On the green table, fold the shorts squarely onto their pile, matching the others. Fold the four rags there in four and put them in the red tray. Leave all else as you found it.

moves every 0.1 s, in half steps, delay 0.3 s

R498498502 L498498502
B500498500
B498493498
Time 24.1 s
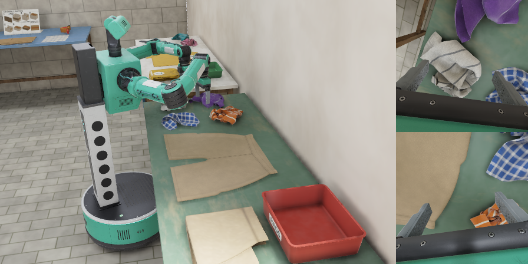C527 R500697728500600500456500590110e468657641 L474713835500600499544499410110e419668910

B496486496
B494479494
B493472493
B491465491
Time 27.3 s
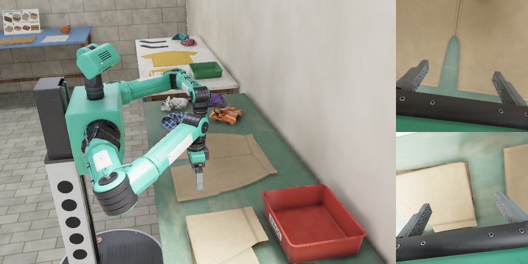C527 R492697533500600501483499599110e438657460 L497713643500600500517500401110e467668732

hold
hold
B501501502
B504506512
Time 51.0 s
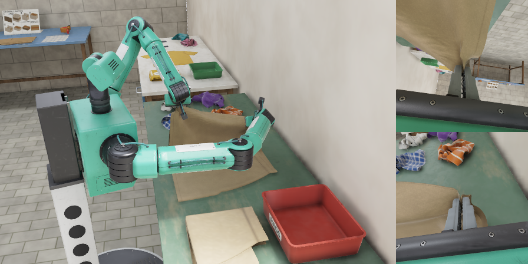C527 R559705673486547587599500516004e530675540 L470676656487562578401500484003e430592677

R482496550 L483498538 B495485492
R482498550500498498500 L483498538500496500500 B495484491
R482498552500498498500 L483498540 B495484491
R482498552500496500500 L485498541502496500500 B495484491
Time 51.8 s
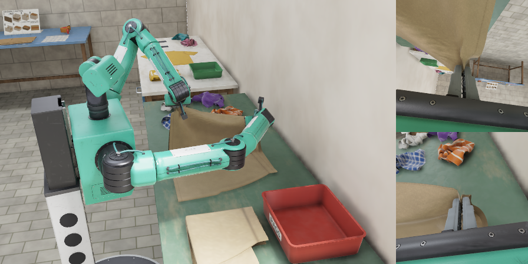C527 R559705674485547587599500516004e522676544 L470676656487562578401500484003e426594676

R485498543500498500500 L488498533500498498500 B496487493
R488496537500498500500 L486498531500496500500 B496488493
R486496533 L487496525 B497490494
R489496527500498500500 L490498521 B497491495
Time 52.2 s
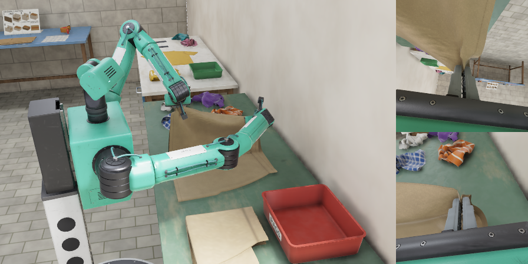C527 R559706674486547587599500516004e516677547 L470676656487562577401500484003e423595675

R492496521 L492498517500498500500 B497492496
R492496515 L495498511 B498494497
R493496507 L496496504 B499497498
L498498502
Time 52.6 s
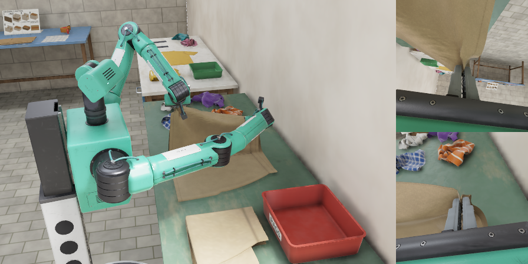C527 R559706674485547587599500517004e510677552 L469676657487562577401500484003e421597674

hold
R496496496500500500500
hold
hold
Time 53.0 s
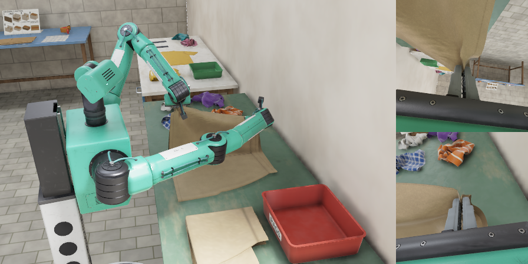C527 R559706674486547587599500516004e507677554 L469676657487562577401500484003e421597674

hold
hold
hold
hold
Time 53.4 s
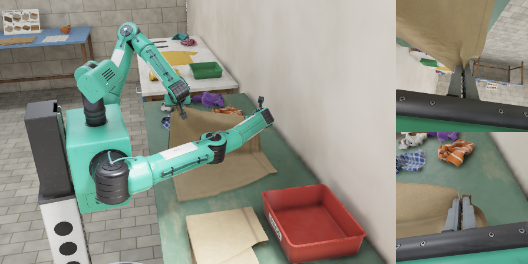C527 R559705674486547587599500516004e507676555 L469676657487562577401500484003e421597674

hold
hold
hold
hold
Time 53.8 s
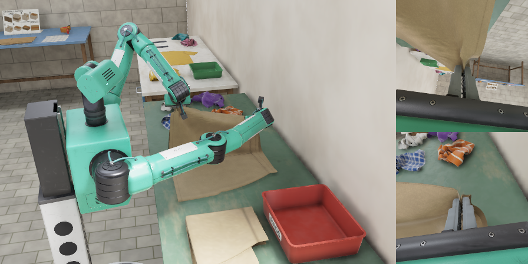C527 R559705674486547587599500516004e507676555 L469676657487562577401500484003e421597674

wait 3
R497500490502500500500 L499502490
R498502484 L500506482502500500500
R499506476504500500500 L503510472504500500500
R499510472506500501500 L506516462506500501500
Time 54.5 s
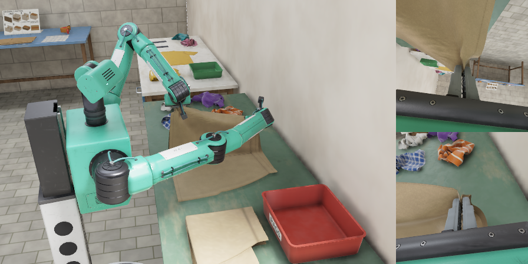C527 R559706674485547587599500516004e508677554 L469677656487562577401500484003e421597674

R500514468508500501500 L507522455506500501500
R500516466510500503500 L506528450506500501500
R502516466508500503500 L506530450506500501500
R502516468506500501500 L506532450
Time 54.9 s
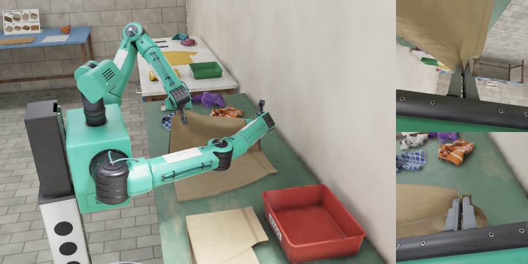C527 R560708669486544589599500516004e514680544 L471680649487559580401500484003e430596667

R501516472506500501500 L506534450502498500500e560510451
R501516474506500501500 L506536452e558512450
R501518474 L506536452502500500500
R501516474504500500500 L508538453
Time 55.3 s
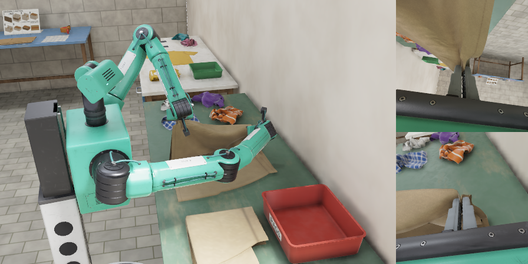C527 R561712663485539591599500516004e518686535 L472688639486557581401500484003e443598657

R501516474504500500500 L507540455502500500500
R501516476504500500500 L505540454502500500500
R503516476504500500500 L505538454502500500500
R501516474504498500500 L505538454
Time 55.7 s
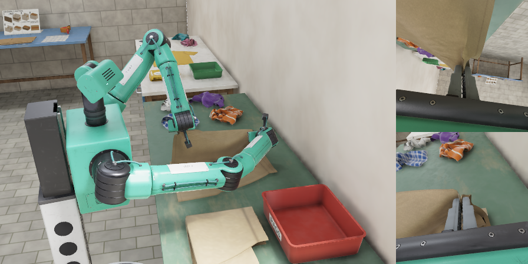C527 R562716658485536592599500516004e519690529 L474696630486555582401500484003e455601647

R501516474504500502500 L505538454
R501514474504500502500 L505538454502500500500
R499516476504500500500 L505538454e538532448
R501516474504500500500 L507540455e536532448
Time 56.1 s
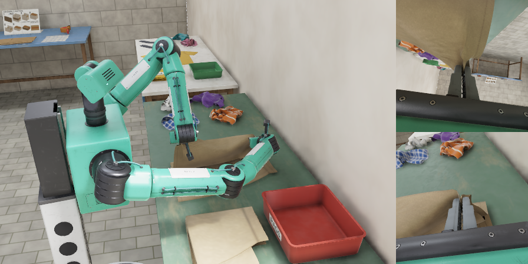C527 R563720653485534593599500516004e520694524 L475705620486555583401500484003e465608637

R501514474504500500500 L507540455
R503514476 L505538456
R500514480502500500500 L504534462500500498500
R500510482502500500500 L504530468
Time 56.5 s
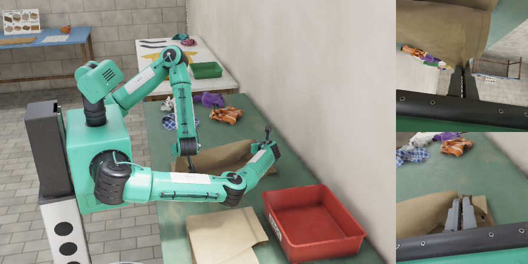C527 R563724648484531594599500516004e521699519 L477713611486553583401500483003e472614626

R500508486502500500500 L501522476502500500500
R499504490 L500514482
L499506492
hold
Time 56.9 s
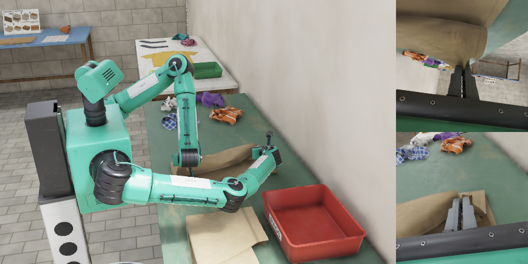C527 R564726644484529594599500516004e521701515 L478720604486553584401500483003e477621619

hold
hold
hold
hold
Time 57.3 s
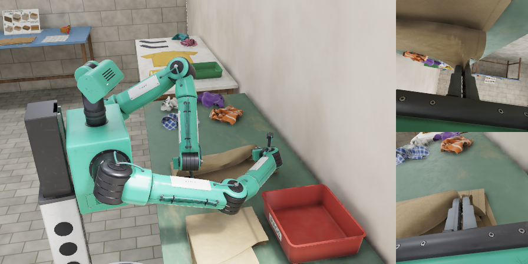C527 R564727644484529594599500516004e521702515 L478721602486553584401500484003e478622618

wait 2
R498498496 L499502494
R499500492 L499506488
R502502486498500500500 L500510480
R502504482496500500500 L501512474
R505506478494500499500 L502516468502500500500
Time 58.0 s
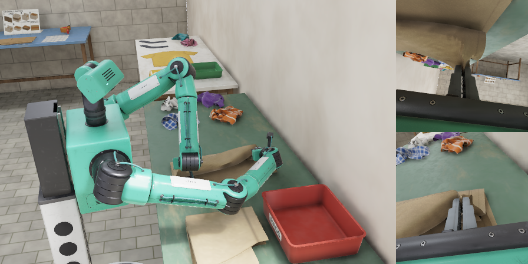C527 R564727643484529594599500516004e521702514 L479722601486553584401500483003e478623617

R505506474492500499500 L504520464
R505506474492500499500 L504520462
R505506474494500499500 L504520462502500500500e517540476
R505508474494500499500 L502520462e520550486
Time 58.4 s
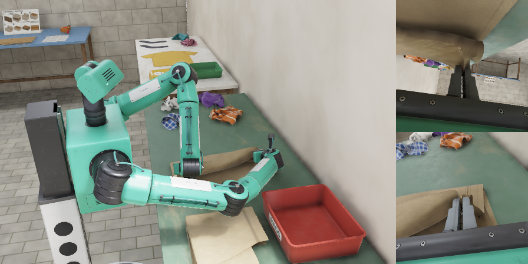C527 R565729639484533593599500517004e522701511 L479725595486552584401500483003e481627611

R505508474494500499500 L502522464e518548484
R505506478494500499500 L504518468
R502504480494502499500 L501514472502500500500
R500502486 L501510478
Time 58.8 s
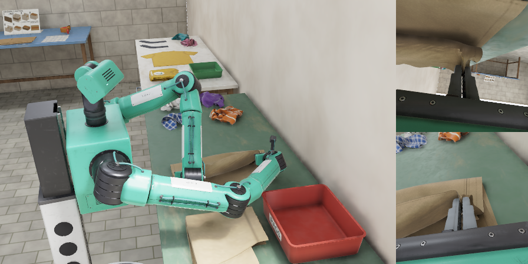C527 R567731633484537591599500517004e523700507 L481730587486551585401500483003e484636606

R501500490498500500500 L500508486
L499504494
hold
R498498502
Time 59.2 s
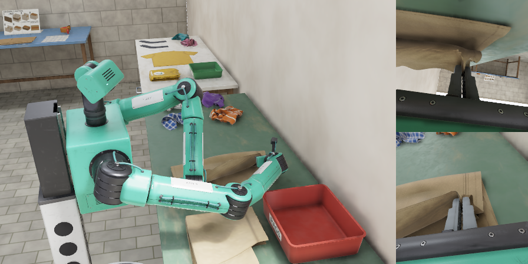C527 R568732630485540590599500517004e523699504 L481733582486550585401500483003e485639602

hold
R498498502
R497498506 L495500505
R497498512 L495502509
R494500515 L494506513
R494500515498500498521 L496508516500500500522
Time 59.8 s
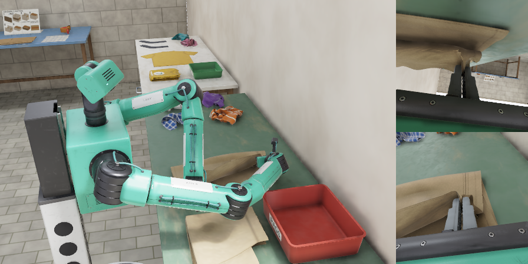C527 R568732630484540590599500517004e523699504 L481733582486550585401500484003e485639602

R494500513 L497506512
R497498508500502500539 L497502508500500500540
L496500502
R498498496 L498500498
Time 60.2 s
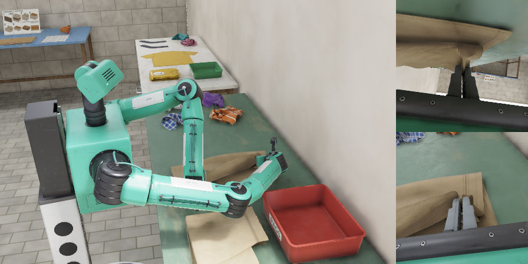C527 R567732633485541590599500517022e523698507 L481734585486550585401500484021e486640603

R499496492 L499496492
R499494488 L499492488
R500490484496500500500 L500488482496500498500
R500484480492500497500 L503482478492500497500
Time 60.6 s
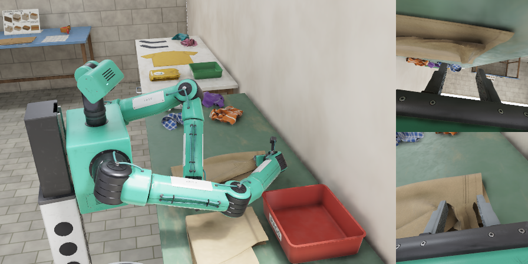C527 R567732633485540590599500516050e523698506 L481735585486550585401500484050e486640603

R503474470486500496500 L503472470486500496500
R504468464480500498500 L504462464480500498500
R504460464474500495500 L503456474476500497500e488462533
R502458468470498495500e512418497 L501454490474500495500
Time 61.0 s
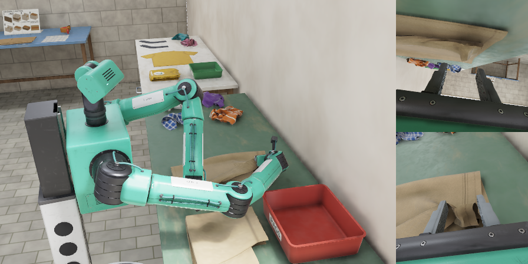C527 R568730629486544589599500516050e525694502 L482732580486553584401500484050e485638603

R499456474468498494500e507412505 L500452500474500495500
R499454476466500494500 L502452504474500495500
R497454477466500494500 L504454504474500495500
R496452479466500494500 L505454507474500495500
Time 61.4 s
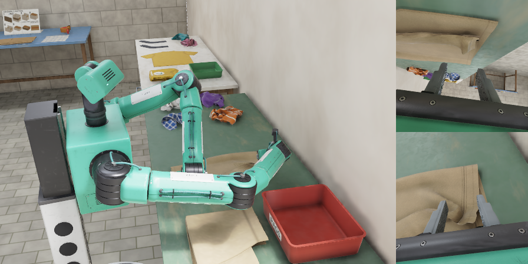C527 R569722621487560579599500517050e528677499 L483723576488567573401500484050e482629612

R494456483466500494500 L505454509474500495500
R493458489470502495500 L505458511476500497500
R493466493476502497500 L505468511482500498500
R492476497484500498500 L503478506488500499500
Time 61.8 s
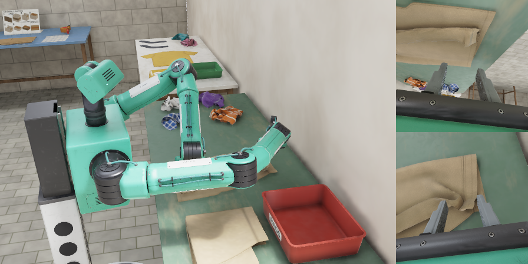C527 R568713617490578562599500517050e527661503 L484713576491580559401500484050e477623627

R496488498
L498496500
R498498500498500500500
hold
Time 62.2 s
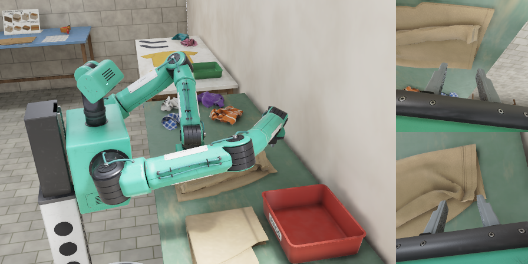C527 R567707616492586550599500516050e525654507 L485707578492587549401500484050e475621635

hold
hold
hold
R494498499500496498500 L498498502498496498500
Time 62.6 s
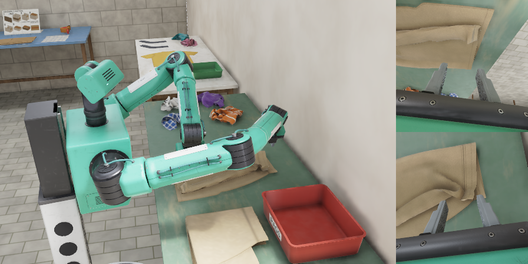C527 R567707616492587549599500516050e525653508 L485707578492587549401500484050e475621635

R492498501498490498496 L497500506498492498496
R487498505496484496500 L497500512496488496500
R483500506497478494496 L496500514495484495494e492496521
R479502508495472491500 L498502516493478493500
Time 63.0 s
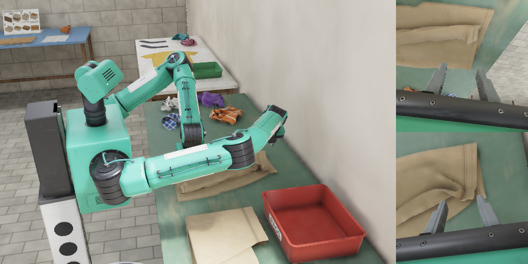C527 R567707616491587549598499519046e525653508 L485707578491587549402501481049e474621636

R477502507495468491496 L498504518493474493496
R477502509493466491500 L498506520493474493500
R477504507493466491497 L496508518493474491496
R477506509493468491500 L496508516493474491500
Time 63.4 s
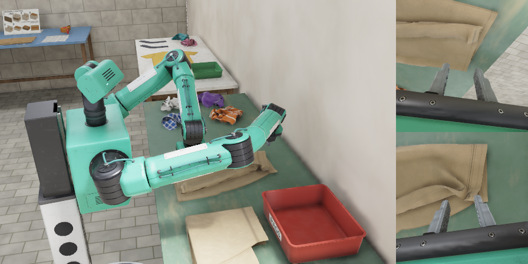C527 R563708617486589543591494541038e525654512 L485708582488590542407504464039e472620641

R477508507495468491496 L498510516493474493497
R477510507495466491500 L498512516493474493500
R477510507493466491496 L498514518493474493496
R477512507493468491500 L498514516493474491500e487502529
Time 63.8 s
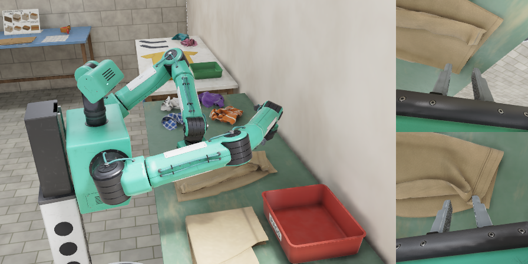C527 R559709619483592536580491559031e524655517 L485710585486592536414506449032e470621648

R475512509493468491496 L498516516493472491496
R475514507493466491500 L498516514493474493500
R477514507493466491497 L500518514493474493496
R477516507493466491500 L500520514493474491500
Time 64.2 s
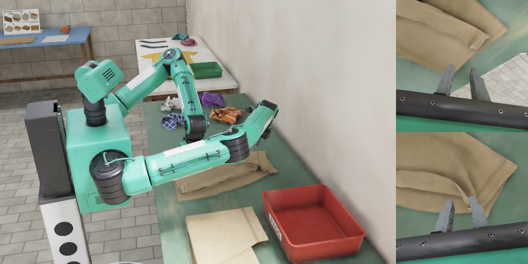C527 R555712621482594528563490577023e523656522 L485713589485595528426508433024e467621654

R477516507495468491496 L500520514493474491497
R475516507495468491500 L499520512493474493500
R475518507495466491496e489502529 L501520512493474493496e489508523
R477520509493466489500 L501522512493474491500
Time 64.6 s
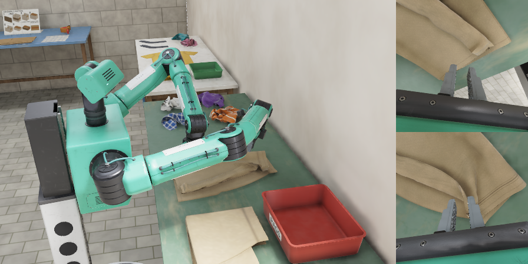C527 R550716623482597519541490591016e521657528 L485718592485597520441508420017e465623660

R479518508493468489497 L501522512493474491497
R475520507493466491500 L501524512493474493500
R477522507495466491500 L501524512493474493500
R477524507495466491500 L501524510493474493500
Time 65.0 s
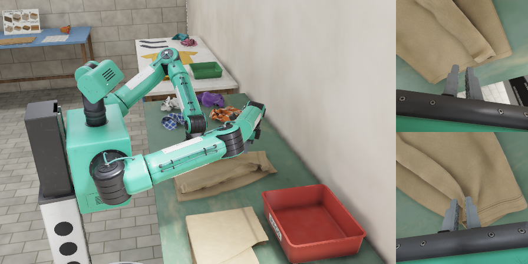C527 R546720625486598511518492598008e519657533 L486723595488598512458506410009e463625665

R477522507493468491492 L501524510493474491491
R475522507493468491500 L501526510495474491500
R475524509495466491500 L501526510495472491500e494512515
R475528507497466492500 L503526510495470493500e495508511
